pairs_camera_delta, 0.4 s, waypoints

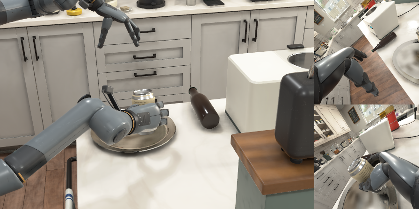R -39 16 1227, -15 -4 99, 98 -11 14, 59, tips 16 12 123, 27 87 125, 6 88 124, -16 87 121. L -127 -202 1413, 3 89 46, -98 10 -14, 96, tips 17 13 122, 29 -106 123, 6 -107 125, -18 -107 121. Camera 681, -3 -89 -46

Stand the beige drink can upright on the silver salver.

R: position x=+8 y=-3 z=+36 rotation rx=+12.8 ry=-1.2 rz=+1.5 grip=-15 thumb thumb_x=+6 thumb_y=+39 thumb_z=-11 index index_x=-2 index_y=-24 index_z=-3 middle middle_x=+0 middle_y=-13 middle_z=-2 ring ring_x=+0 ring_y=-7 ring_z=+0 | L: position x=-1 y=+0 z=+0
